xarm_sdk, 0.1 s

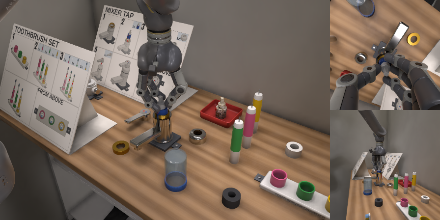R 573 -179 143, 0 0 -100, -16 99 0, 19, tips 0 -20 175, 30 6 177, 0 22 178, -30 5 177. Base. Camera -111 -482 616, 76 33 -56, 38 -93 -2
arm.set_servo_cartesian([573.4, -179.5, 143.0, -180.0, -0.2, -170.7])
arm.set_gripper_position(106)
arm.move_thumb(0.0, -20.4, 175.2)
arm.move_index(30.3, 6.4, 176.7)
arm.move_middle(0.0, 21.9, 178.2)
arm.move_ring(-30.3, 5.2, 176.5)
base.move(0.0, 0.0, 0.0)

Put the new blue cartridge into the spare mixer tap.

arm.set_servo_cartesian([573.7, -179.0, 134.1, -180.0, -0.1, -170.7])
arm.set_gripper_position(25)
arm.move_thumb(0.0, -15.9, 173.7)
arm.move_index(30.3, 6.3, 176.7)
arm.move_middle(0.0, 13.3, 175.5)
arm.move_ring(-30.3, 5.7, 176.4)
